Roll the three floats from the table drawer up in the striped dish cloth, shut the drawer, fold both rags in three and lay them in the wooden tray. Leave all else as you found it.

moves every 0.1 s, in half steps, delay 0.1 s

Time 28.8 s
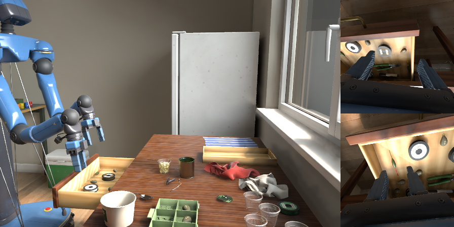C510 R404609537516599494510505599042e324578570 L400601615527595485542503590094e329582669

R508502492500492504500
R506502493499496503500
R503500497501498502500
hold
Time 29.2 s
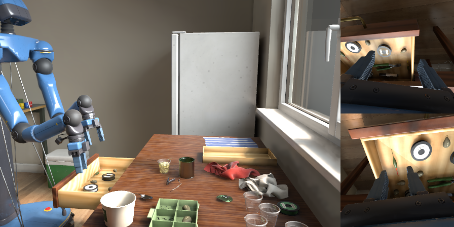C510 R405610535513599495505505600042e327575568 L400601615527595485542503590094e329582669

hold
R498500501
hold
hold
R500500500 L502500499
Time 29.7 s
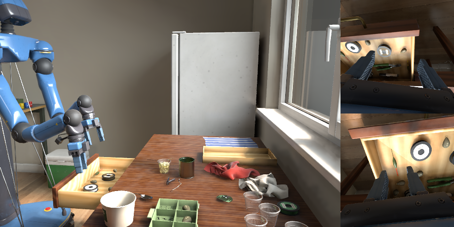C510 R405610536513599495505504600042e327575568 L400601615527595485542503590094e329582669

R500502500 L504500498
hold
hold
hold
R502504499501500502500 L501502497503504501497
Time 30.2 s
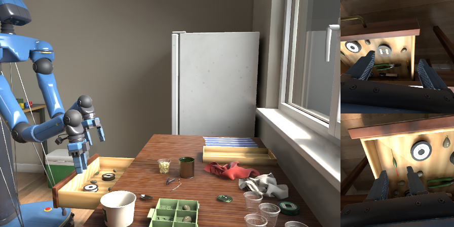C510 R405610536513599495505504600042e327575568 L400601614527595485543503590094e329581669

R505508498502500504497 L505504496503510503490
R510514493502500504500 L508504494505516502500
R514518492502500505500 L509506491506520504488
R516524491503500507500 L511508491507526506500
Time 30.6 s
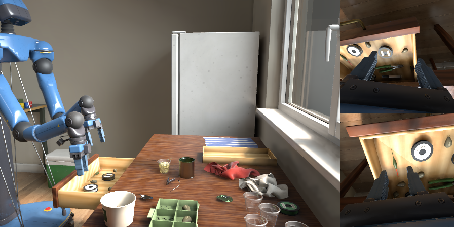C510 R407613535510599496505503600042e329574567 L402602613524596485551500586077e331580668

R517526490503500507497 L513512490510532507489
R516530491503498507500 L514512487510534507500
R514530492501498508500 L514512487510534507489
R514530492501500506500 L512512488510534507500
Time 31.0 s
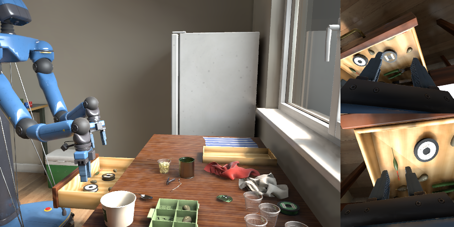C510 R411620532503600499504501600036e336568564 L405605610514598488572498569052e338576663

R513530494502500504496 L510512489508534508489
R509530496502500504500 L509514491507534506500
R507530497 L508514492507534506489
R506532499 L506514493507534506500
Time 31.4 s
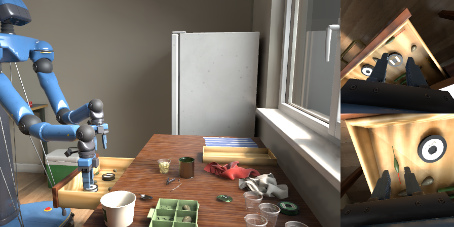C510 R413626531500600500504500600032e339565563 L407608608507599491586498550034e341573661

R506532499 L504514494507534506500
R504532498 L504514494505532507500
R502534499500500500497 L504514494502532510496
R502530499 L502514495500534511500
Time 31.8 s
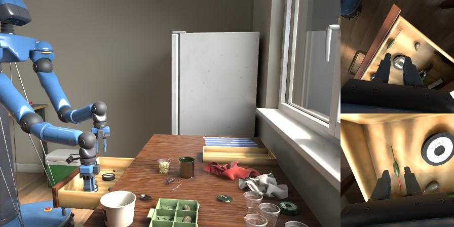C510 R414634531500600500504500600032e341562562 L408612607500600494596502526026e345569658

R503524501 L500516496499534512497
R503518501500500500497 L499514494497532512500
R500512500 L498514496497530512500
R500506500 L498512496497528512500
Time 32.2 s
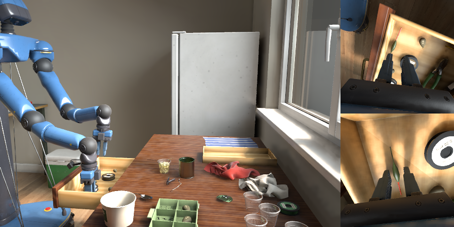C510 R415639531500600500504500600029e344560561 L408615605489599494599511501023e350565656

L498510496496522511500
L497508499497516508500
L498504501498512505500
hold
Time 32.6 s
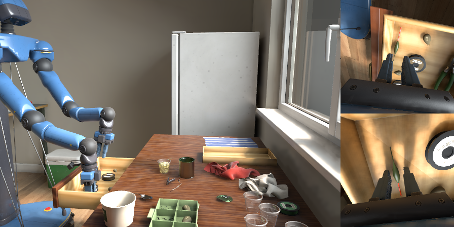C510 R415640531500600500504500600029e344559561 L408618605480598495597519484023e354560655

L500500500
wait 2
L497510499
L497522497
L495536498
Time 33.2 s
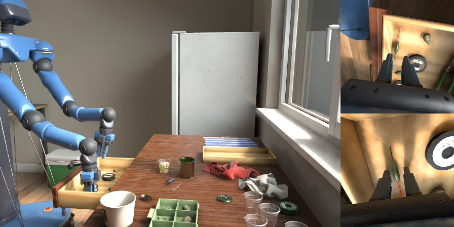C510 R415640531500600500504500600029e344559561 L408619605480598495597519483023e354560654

L494544496
L492548497
L492546497
L490546498
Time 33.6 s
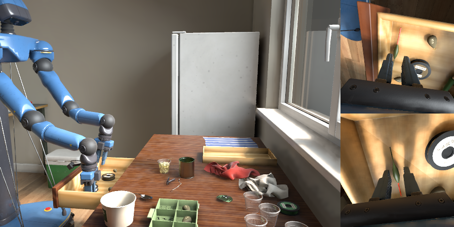C510 R415640531500600500504500600029e344559561 L406628604480598495597519483023e354560654

L489544496
L492536497
L495526498
L496514500
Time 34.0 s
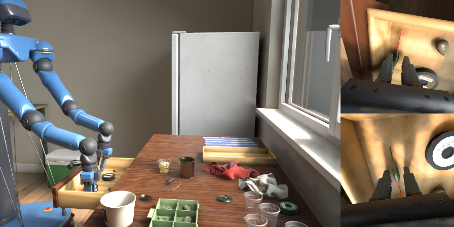C510 R415640531500600500504500600029e344559561 L404638604480598495597519483023e354559653

hold
hold
hold
R500498500500500500497 L500500500500500500497
R500498500500500500496 L500500500500500500496
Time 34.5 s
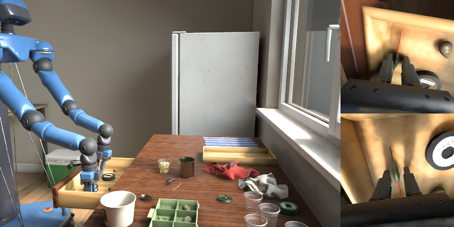C510 R415640531500600500504500600029e344559561 L404639604480598495597519483023e354559653

hold
L500498500500500500497
hold
R500500500500500500497 L500500500500500500497
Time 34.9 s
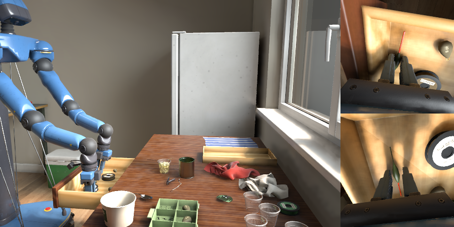C510 R415640531500600500504500600025e344559561 L404639603480598495597519483016e354559652

hold
R500500500500500500497
hold
R498500501500500500497
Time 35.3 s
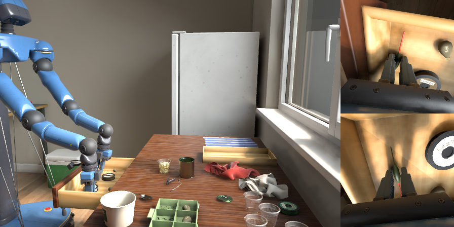C510 R415640531500600500504500600019e344559561 L404639603480598495597519483015e355558652

hold
R500500500500500500497
hold
hold
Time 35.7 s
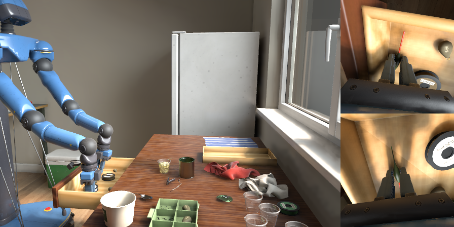C510 R415640531500600500504500600016e344559561 L404639603480598495597519483015e355558652

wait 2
R500490500 L503488501
R500480500501500497500 L507474501
R500470500 L511458500
R498462501 L512444501
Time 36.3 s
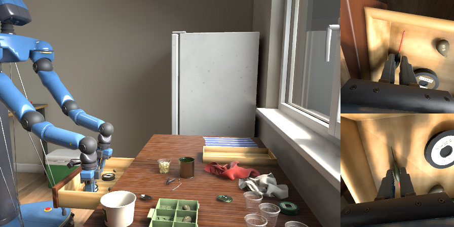C510 R415638531500600500504500600016e343561561 L405637604480598495597519483015e354559653

R498456501499500498500 L511436504
R500450500 L510436507
R502446499499500498500 L509442509499500494500
R500448500500500496500 L506448513498500486500
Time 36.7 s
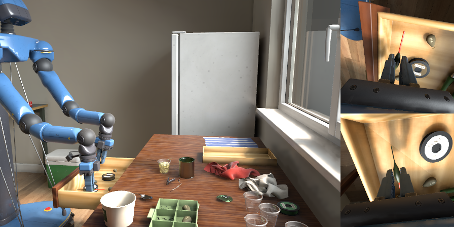C510 R415627531502600500504500600016e340564562 L408622605481598494597518483015e353561655

R499454503500496496500 L505454515496500476500
R500458504498494495500 L505458517495500469500
R498462510497488493500 L506462519494500467500
R498466514497482493500 L510462522494500467500
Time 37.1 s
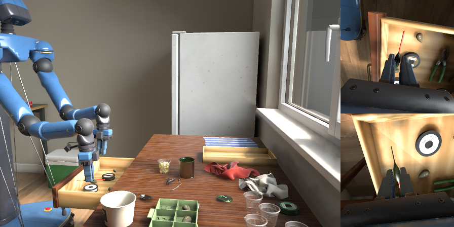C510 R415618531506600499501501600016e338566563 L409613608497600491599501483015e347569659

R497470519496476491500 L514460527495500469500
R494472522494472492500 L517458529496498471500
R493474525493468490500 L523458538496496471500
R494476527493466490500 L528458542497496473500
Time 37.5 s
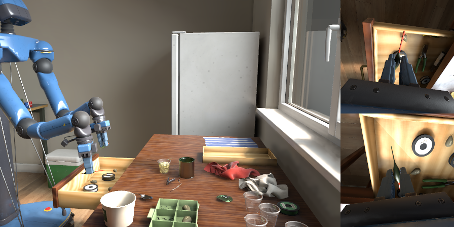C510 R414611535513599497484505599016e334570566 L412604613521597487596477484015e339576665

R495478528491466491500 L529462542498496475500
R495478528491466491500 L528468538497496479500
R493482529492466492500 L520478530498496486500
R493482529493468494500 L514484522500498489500
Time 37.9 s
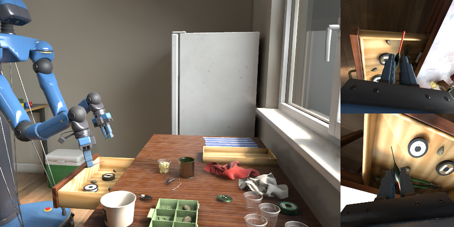C510 R413605542522597496456514589016e328575571 L419595623541590486590458489015e335579670

R494482527493472494500
R495484524493474494500
R497484523494476496500 L500500500
R498484525492476497500
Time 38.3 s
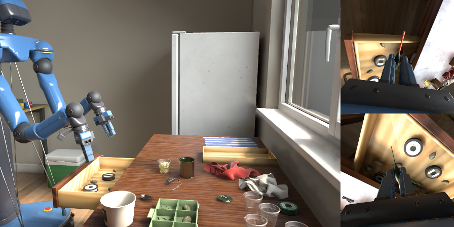C510 R412602548527596496441520578016e326577573 L420593625544589486588455489015e335580671

R496484526491474495500
R496484526491474495500
R496484526491476495500
R497486528491474495500
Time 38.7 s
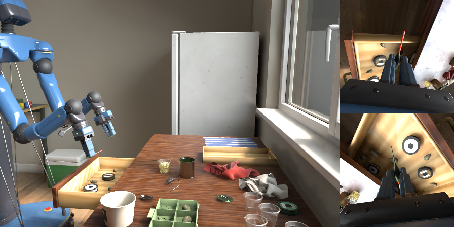C510 R411598554531595495426528561016e324579576 L420593625544589486588455489015e335580671

R497488528491474495500
R497488528491474495500
R497488528489474496500
R497488528489474496500
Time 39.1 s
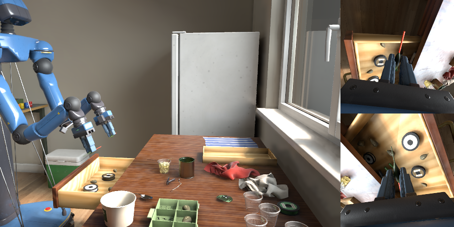C510 R410595559536593495418534546016e322580578 L420593625544589486588455489015e335580671

R498490525492476497500
R500492524492478497500
R498494521492480497500
R497496519492482497500
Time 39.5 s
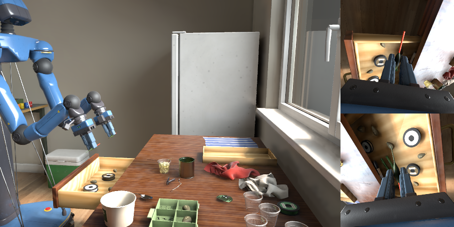C510 R410593566539592495411539525016e320581581 L420593625544589486588455489015e335580671

R498496516493486499500
R499496513495488498500
R500498509497490497500
R501498506497494499500
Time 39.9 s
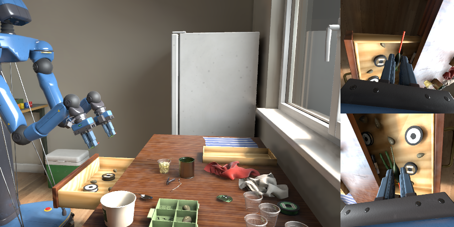C510 R410592569541591495410541514016e319582582 L420593625544589486588455489015e335580671

R500498504
hold
hold
hold
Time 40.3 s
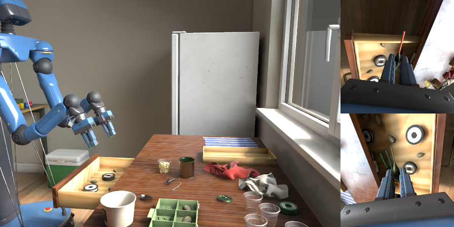C510 R410592570542591495410542511016e318582582 L420593625544589486588455489015e335580671

B501502500
B505507500
B511513500
B516521500
B521528500
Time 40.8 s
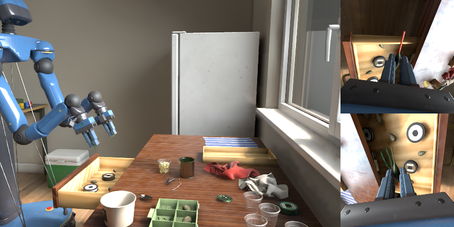C510 R413592573542591495410542511016e323582587 L423593628544589486588454489015e340580675

B525533500
B529537501
B532541501
B533543500
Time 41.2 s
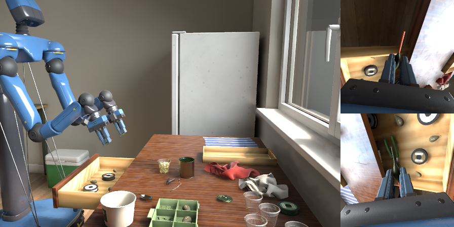C510 R427592586542591495410542511016e339582601 L438593642544589486588455489015e355580690

B534544500
B535545500
B534544500
B532542500
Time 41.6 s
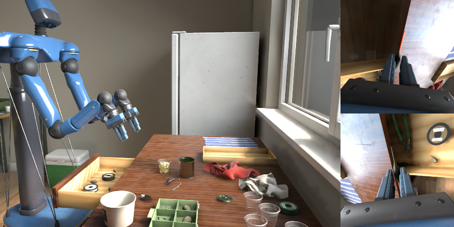C510 R444592601542591495410542511016e353582614 L454593657544589486588455489015e369580703

B530539500
B527535500
B523530501
B518524501
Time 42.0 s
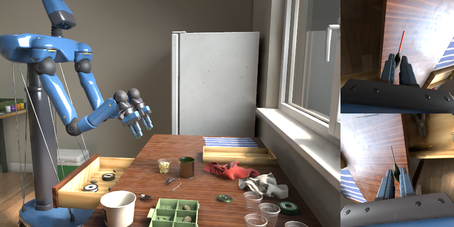C510 R460592617541591495410542511016e369582629 L471593672544589486589455489015e386580718

B513517500
B508510500
hold
B502500500
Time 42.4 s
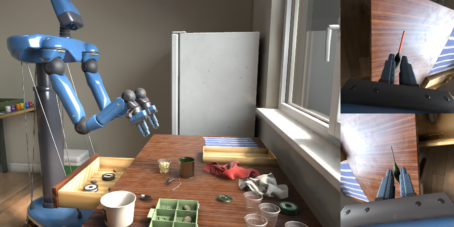C510 R468592624541591495410542511016e377582636 L478593680544589486589455489015e393580725

B506500500
B512500500
B516500500
B520501500
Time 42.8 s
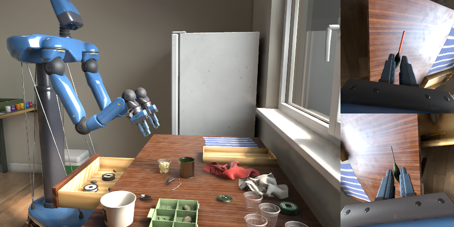C510 R470592623542591495410542511016e379582635 L480593679544589486588454489015e396580724

B523501500
B526500500
B528500500
B531500500
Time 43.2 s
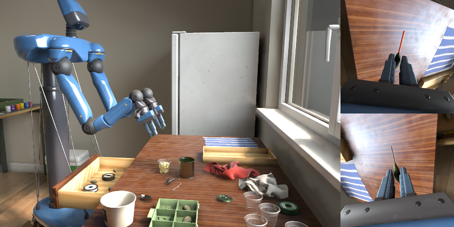C510 R480592622542591495410542511016e389582634 L490593677544589486588455489015e406580723

B533500500
B535500501
B536500501
B536500500
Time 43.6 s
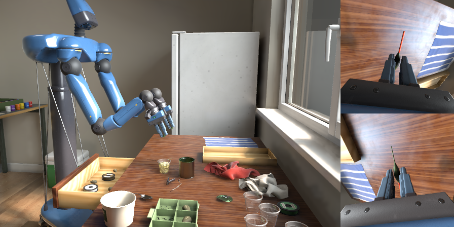C510 R495592619542591495410542511016e404582631 L505593675544589486589455489015e420580720

B536500500
B535500500
B534500500
B533500500
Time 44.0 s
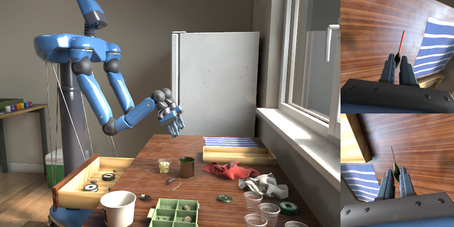C510 R511592617542591495410542511016e420582629 L521593672544589486589455489015e436580718

B531500501
B528500501
B525500500
B522500500
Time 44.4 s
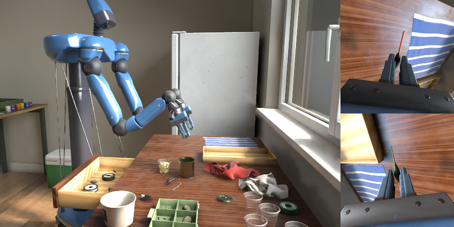C510 R526592615541591495410542511016e436582626 L536593670544589486589455489015e452580715

B518500500
B514500500
B510500500
B506500500
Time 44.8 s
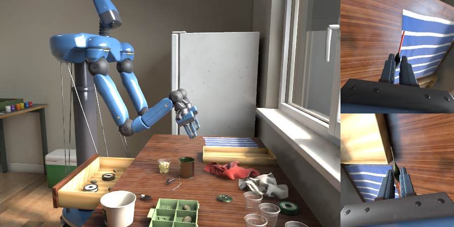C510 R534592613541591495410542511016e443582625 L544593669544589486589455489015e459580714

hold
hold
L512498493
L528500485
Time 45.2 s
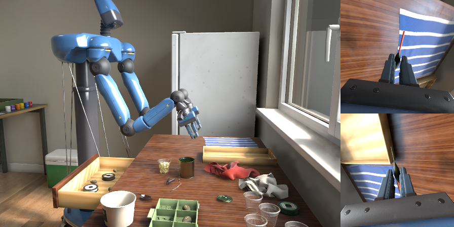C510 R534592613542591495410542511016e443582625 L545593669544589486589455489015e460579713

L546502475
L559506470
L564508467
L562512468
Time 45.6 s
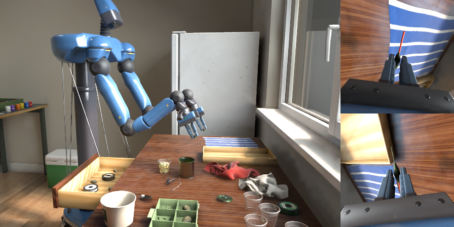C510 R534592613542591495410542511016e443582625 L556594663544589486589455489015e469573708

L558516472
L555518476
L551520477
L546524480
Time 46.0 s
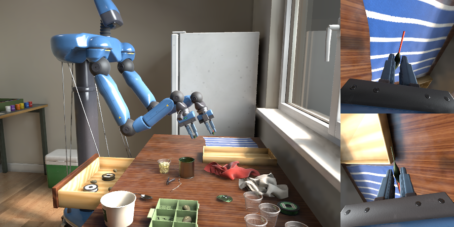C510 R534592613542591495410542511016e443582625 L569598656543589486589455489015e478565704

L538536483
L534544487
L525540491
L515530495499500498511
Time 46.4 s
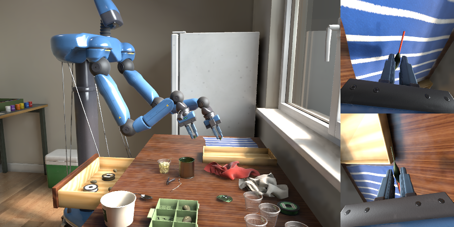C510 R534592613542591495410542511016e443582625 L577607653543589486589455489015e483558701

L505516498
hold
L500498500
hold
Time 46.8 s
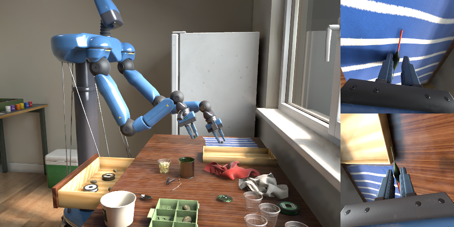C510 R534592613542591495410542511016e443582625 L578610652544589486588454490026e483557701

hold
hold
hold
hold
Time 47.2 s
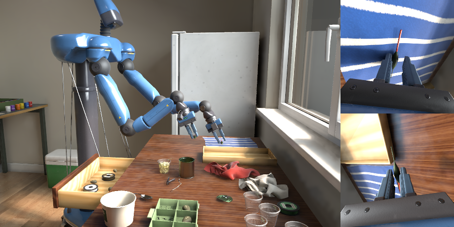C510 R534592613542591495410542511016e443582625 L578610652544589486588454490026e483557701

L496488500
L492474501
L486460504
R501498502 L479452507
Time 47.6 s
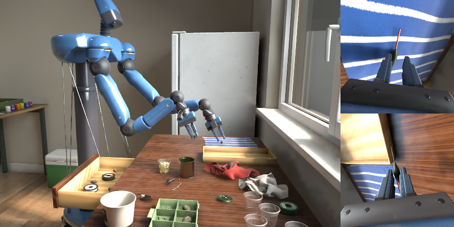C510 R534592613542591495410542511016e443582625 L577606653544589486588454490026e483558701

R506498508 L474462511
R514500518 L472474517
R525502531 L472484526
R533502540 L472486534
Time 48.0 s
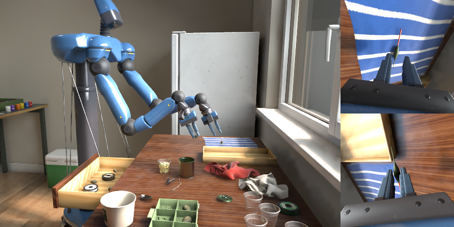C510 R537592616542591495410542511016e444581626 L571598656544588486588454490026e479563703

R541504548 L470488546
R544506550 L469490553
R544508550 L470492561
R545508548 L469492568
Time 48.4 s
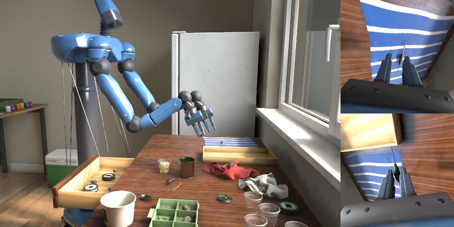C510 R547594628541591495410542511016e452577630 L564595668544589486588454490026e472572711

R544510546 L469494577
R544512546 L469496584
R545514543 L471498583
R545516542 L473498578
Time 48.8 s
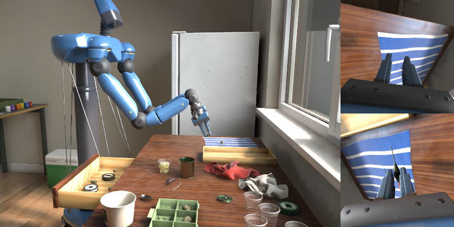C510 R558597638541591495410542511016e459573635 L557594686544589486588454490026e464579720

R543520538 L478498560
R542524536 L487500541
R538528531 L494500520
R534530527
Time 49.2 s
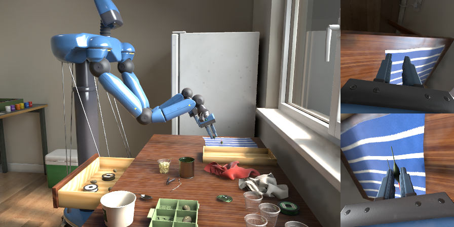C510 R566602645541591495410542511016e464568637 L554594696544588486588454490026e461581725

R525524517
R516516512
R507508506
hold
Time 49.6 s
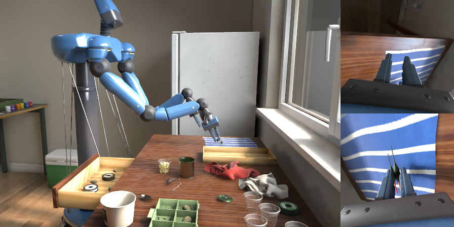C510 R571607649541591495410542511016e468564640 L554594696544589486588454490026e461581725

hold
hold
L500500500
hold
L500500500
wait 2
R502506499
R504510500
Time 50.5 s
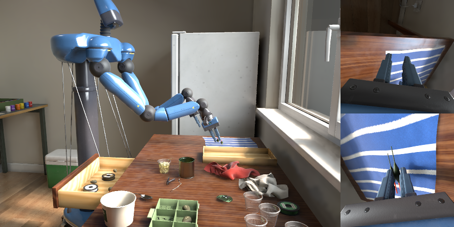C510 R571607649542591495410542511016e468564640 L554594696544589486588454490026e461581725

R504512500
R504510500499500498509
R502506499 L500500500
hold
